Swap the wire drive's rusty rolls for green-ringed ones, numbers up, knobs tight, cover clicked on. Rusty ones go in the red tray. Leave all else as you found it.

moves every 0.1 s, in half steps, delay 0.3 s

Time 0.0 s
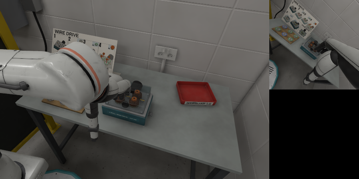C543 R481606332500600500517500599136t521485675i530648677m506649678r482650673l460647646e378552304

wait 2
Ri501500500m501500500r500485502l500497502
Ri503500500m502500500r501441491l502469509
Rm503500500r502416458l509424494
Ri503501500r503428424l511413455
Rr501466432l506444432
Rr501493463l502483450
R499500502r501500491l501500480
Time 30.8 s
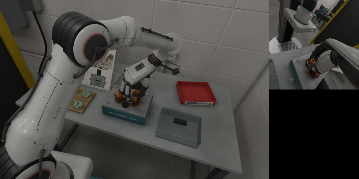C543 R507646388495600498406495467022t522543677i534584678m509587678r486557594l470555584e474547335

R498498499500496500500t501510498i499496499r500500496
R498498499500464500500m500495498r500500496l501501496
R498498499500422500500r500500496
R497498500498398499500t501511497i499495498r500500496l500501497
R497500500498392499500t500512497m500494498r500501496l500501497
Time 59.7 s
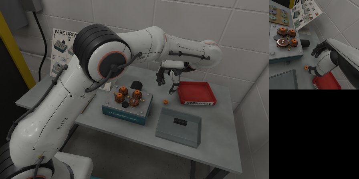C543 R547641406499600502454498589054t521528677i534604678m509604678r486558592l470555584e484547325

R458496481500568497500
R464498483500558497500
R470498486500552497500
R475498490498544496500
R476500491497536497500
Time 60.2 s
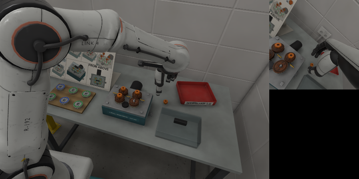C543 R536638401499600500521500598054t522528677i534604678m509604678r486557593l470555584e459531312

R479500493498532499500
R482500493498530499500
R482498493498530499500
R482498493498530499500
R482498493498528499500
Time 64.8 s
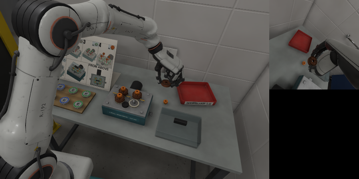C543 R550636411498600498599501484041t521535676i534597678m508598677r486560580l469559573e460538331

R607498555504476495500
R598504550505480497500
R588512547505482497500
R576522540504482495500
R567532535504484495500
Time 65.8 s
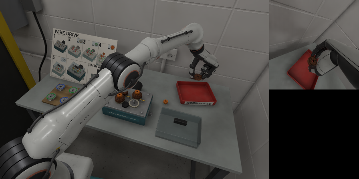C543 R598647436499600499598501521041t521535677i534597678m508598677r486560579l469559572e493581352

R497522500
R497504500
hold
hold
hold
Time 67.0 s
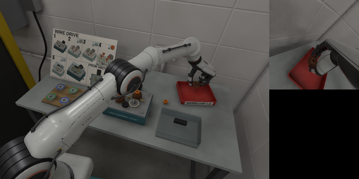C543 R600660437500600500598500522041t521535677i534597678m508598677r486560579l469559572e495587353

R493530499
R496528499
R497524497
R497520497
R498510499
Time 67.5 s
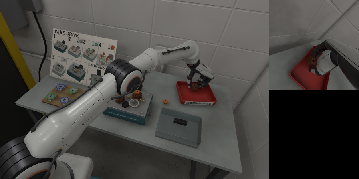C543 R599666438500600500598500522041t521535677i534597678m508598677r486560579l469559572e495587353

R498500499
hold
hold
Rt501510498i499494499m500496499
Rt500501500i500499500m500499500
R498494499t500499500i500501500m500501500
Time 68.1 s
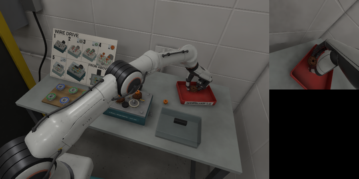C543 R599670438500600500598500522042t521534677i534597678m508598677r486560579l469559572e495589354

Rt500499500i500502500m500502500
R498492499t500499500i500502500m500503500
R497488497t500498500i500503500m500503500
R497468497t500494500i500506500m500505500r500500504l500500503
R497444497t500495500r500498505l500499505
R497414497t500497500r500497510l501496506
R493396496l501497507
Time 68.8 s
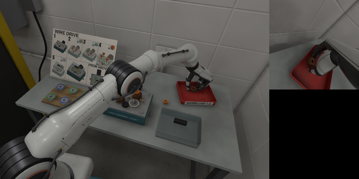C543 R600669438500600500598500522047t521532677i534600678m508601677r486560579l469559572e495588354

R475392495r500500505l500500504
R452404492500502500500r500500503l500501504
R428432490r500500503l501500503
R414462488499502502500l501500502
R405482486499502502500r500500502l501499501
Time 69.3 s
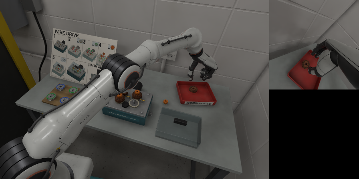C543 R598646437500600500598500522057t521527677i534605678m508605677r486558590l469556581e493580352

R391490485499504502500l500499501
R375496482
R366500483497504503500
R365500481497504503500
R365500481497504503500
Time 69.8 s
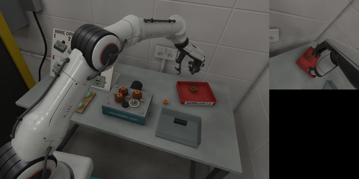C543 R574636434501600501598499519057t521527677i534605678m508605677r486557593l470556584e477555344

R362500482497504503500
R362500482496504502500
R365502481496504502500
R365502481497504503500
R365502481497504503500
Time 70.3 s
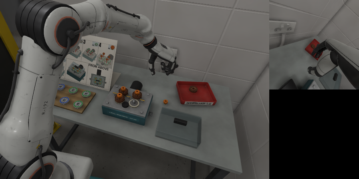C543 R538636430501600502599498516057t521527677i534605678m508605677r486557593l469555584e457539334

R366500480497504503500
R365502481497504503500
R365502481497504503500
R365502481497504503500
R369502482497504503500
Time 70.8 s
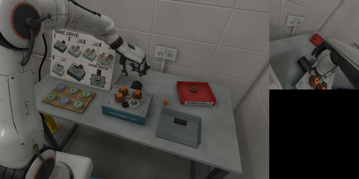C543 R501636425502600501599498511057t521527677i534605678m508605677r486557593l469555584e443532324

R371506484
R373514483498504506500
R382524483497504503500
R395542486497502503500
R411560488499502504500
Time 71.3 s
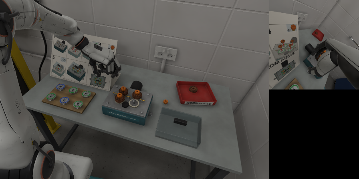C543 R465637421503600501600497508057t521527677i534605678m508605677r486557593l469555584e434530319

R444578492
R473588495
R493580496
R498562496
R500532497
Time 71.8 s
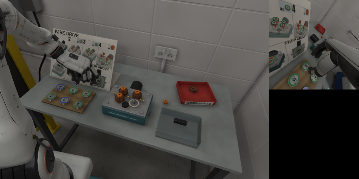C543 R439650418503600501600497505057t521527677i534605678m508605677r486557593l469555584e426532326

R501508498
R501498498500500500500
hold
hold
hold
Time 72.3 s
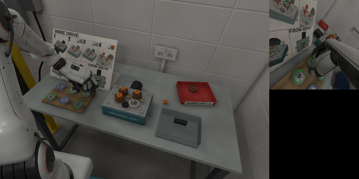C543 R438663418501600500600499505057t521527677i534605678m508605677r486557593l469555584e425536333

hold
R503500497
R504502498
R504500498
hold
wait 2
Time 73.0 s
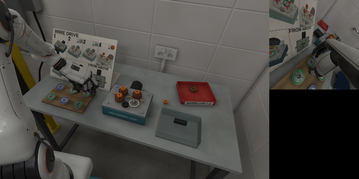C543 R438664418502600500600498505057t521527677i534605678m508605677r486557593l469555585e425536333

R503500497
R504504495
R505506494
R505508497
R504508498
R501508498
R501508498
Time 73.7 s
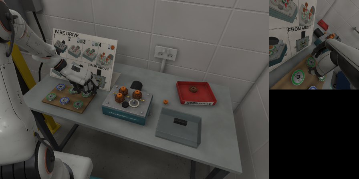C543 R439665417502600500600498505057t521527677i534605678m508605677r486557593l469555584e425536333

R501508498
R503506497
R501506498
R501508498
R501498498
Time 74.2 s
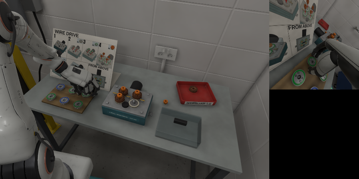C543 R439668417502600500600498505057t521527677i534605678m508605677r486557593l469555584e424537335

Rt501500500
hold
hold
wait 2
Rt500501500i500498500
Rt500506500i500494500m501496501
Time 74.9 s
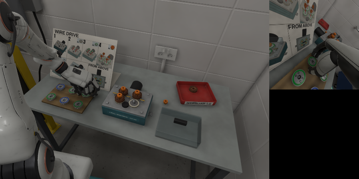C543 R439668417502600500600498505056t521528677i534605678m508605677r486557593l469555585e424537335

hold
Rt500505500i500494500m500496500
Rt500499500i500494500m500494500
Ri500494500m500494500
Ri500499500
Rt500503499i499498499m500499499
Rt501512498i499495498m500497498r500500499l501501499
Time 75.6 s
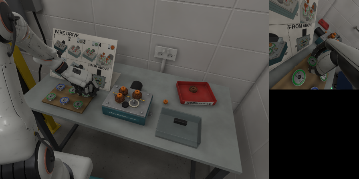C543 R439668417502600500600498505046t521531677i534599679m509600678r486557593l469555585e424537335

Rt502519497i499491498m499494498r500500496l501501496
Rt502523495i499489497m499491497
R500478497r500500496l501501496
R501448498i498488497m500491497r500500496l501501496
R505416497r500500496
R509396495500502500500r499501496l500501497
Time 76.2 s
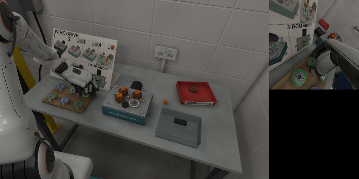C543 R439668417502600500600498505042t521532677i534596678m509596678r486557590l470556581e424537335

R533398486500508500500r499501496l500501497
R565414471499516502500
R596436460499522502500r500501496l500501497
R612460453498526499500
R621478447498528499500
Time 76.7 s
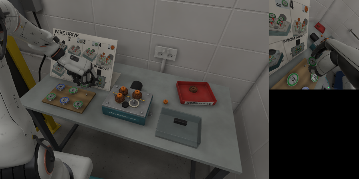C543 R442647416502600501600498502042t521533676i534596678m509596678r486558584l470558576e428531323

R623490446498528499500r500502498l500501498
R626496446500530497500
R630498444498530496500
R624500447498528496500
R623504449498528496500
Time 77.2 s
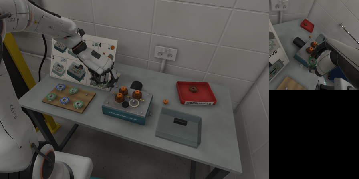C543 R472636403500600500598500479042t521533676i534596678m509596678r486559580l469559573e435528312

R593516460498522496500
R554532475500514497500
R523532488
hold
R501502498
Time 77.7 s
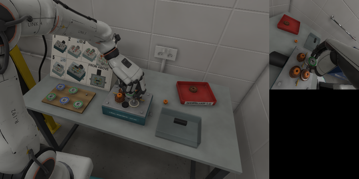C543 R504638390499600500589501455042t521533676i534596678m509596678r486560579l469560572e441528313

R500498500500502497500
hold
hold
R500500497
R498504499
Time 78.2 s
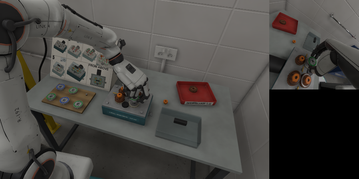C543 R507642388501600500588499452042t521533676i534596678m509596678r486560579l469560572e443529315

R500508500
R500510500
R501508498
R500508497
R500508497
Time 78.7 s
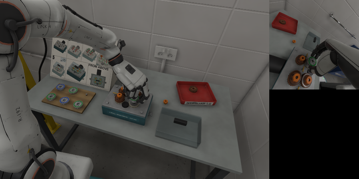C543 R507644389501600500588499452042t521533676i534596678m509596678r486560579l469560572e443529316

R498508499
R500508500
R500508500
R500508497
R498510499
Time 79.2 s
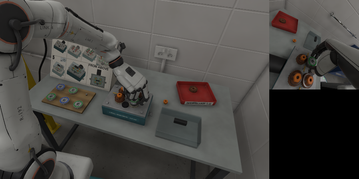C543 R507647389501600500588499452042t521533676i534596678m509596678r486560579l469560572e444530318

R500508500
R500508500
R498506499
hold
hold
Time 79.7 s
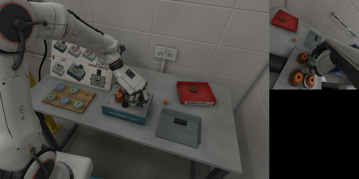C543 R507650389501600499588499452042t520533676i534596678m509596678r486560579l469560572e444530319

Rt502514497i499491498m500493498
Rt501504500i500497500m500498500
R500500500t500499500i500501500m500501500
R500498500t500499500i500502500m500501500
Rt500499500i500502500m500502500
R498494499t500498500i500502500m500502500
R498480499t500497500i500503500m500503500
R501466498m500503500
R502454501500512500500t501500500i500503500m500503500r500498503l500499502
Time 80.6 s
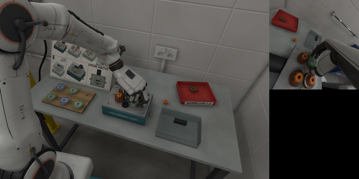C543 R507650389501600500588499452046t520531677i534598678m509598678r486560579l469560572e444530319

R502452504500530500500i499502500r500497509l501497508
R504468511500562500500r500499507l501498505
R506490518500590500500t501501500m500501500r500499504l501498508
R508500522499602502500r500500503l501499506
R509502520500602503500
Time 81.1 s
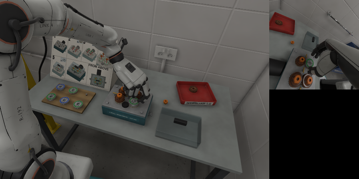C543 R507640389501600500582499443052t520529677i534602678m509602678r486558583l469558574e444530318

R507502519502604501500r500500503
R506504518502602501500r500500503l500499501
R507504519500602503500
R507502519502602501500r499500503
R507506519502600501500
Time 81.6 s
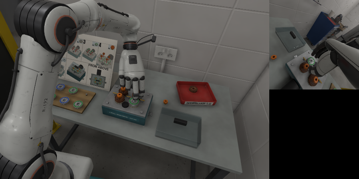C543 R509639395502600500504500400052t521530677i533603678m509603678r486558590l470556584e458542340

R506512515503594503500
R504528508503560503500
R502536501504522501500
R497526500
hold
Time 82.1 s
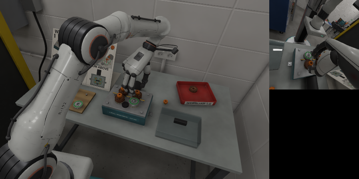C543 R511641400501600498421500439052t521530677i533603678m509603678r486557593l469555584e473553345

R500498497
hold
Rt500503500i500497500m500497500
Rt500505500i500494500m500495500
Rm500495500
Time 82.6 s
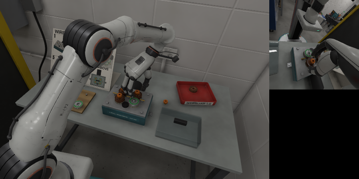C543 R511646401500600500415500447052t521530677i533603678m509603678r486557593l469555584e475554345

Rt500504500i500494500m500495500
Rt500504500i500494500m500495500
Rt500504500i500494500m500495500
Rt500504500i500494500m500495500
Rt500504500i500494500m500495500
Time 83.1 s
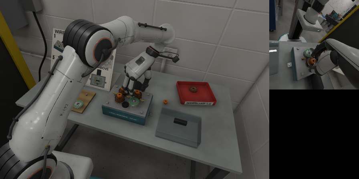C543 R511646401500600500415500447041t521535677i533597678m509598678r486557593l469555584e475554345

Rt500504500i500494500m500495500
Rt500504500i500494500m500495500
Rt500505500i500494500m500495500
Rt500505500i500499500m500495500
Rt500505500i500500499m500494500
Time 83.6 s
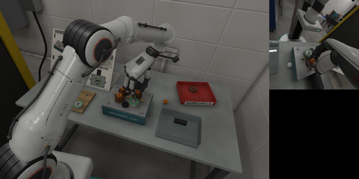C543 R511646401500600500415500447027t521541677i534587678m509590678r486557593l469555584e475554345

Rt500504499i499494498m500497499
Rt501512496i498489497m500494496r500500497l501501497
Rt501520493i498485496m500490494r500500496l501501496
Rt502524492i497485495m499488494r500500496
Rr500500496l501501496
R498498499500494500500i497486495r500501496
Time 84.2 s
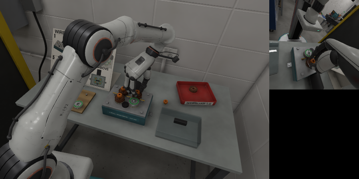C543 R511646401500600500415500447017t522546676i534584678m509585678r486558592l470556583e475554345

R498498499500458500500r500501496l501501497
R498498499500418500500r500501496l500501497
R497498500500396500500
R498498499498388499500r500501496l500501497
R498498499498386499500
